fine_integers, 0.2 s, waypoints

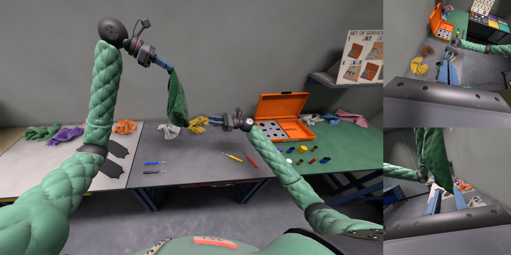R 689 -167 1099, 18 98 9, 98 -18 -1, 30. L 706 35 1388, 7 -82 -57, -100 -8 0, 2. Base. Head -5 44. Camera 145 -9 1582, 71 -6 -70, -9 -100 0
68946,-16717,109892,-12715,-10497,-13878,2984,70638,3493,138780,17229,-15864,8969,175,0,0,0,-875,7668

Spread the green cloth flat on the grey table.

68450,-17161,110127,-12712,-10483,-13873,3984,70638,3508,138785,17225,-15853,8967,0,-1,1,-3,-879,7668
